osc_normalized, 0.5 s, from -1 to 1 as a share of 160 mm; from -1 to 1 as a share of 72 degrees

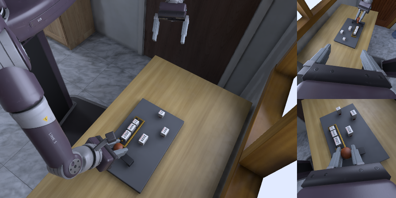R 468 -250 856, 30 64 -71, 91 -42 0, 30. L 480 140 1027, 19 -77 -61, -98 -12 -16, 94. Base. Camera 623 -485 1546, -17 55 -82, 92 38 6

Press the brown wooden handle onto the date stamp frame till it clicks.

[0.019, 0.048, 0.231, -0.066, 0.100, -0.076, 1.00, 0.000, 0.000, 0.000, 0.000, 0.000, 0.000, -1.00, 0.000, 0.000, 0.000]
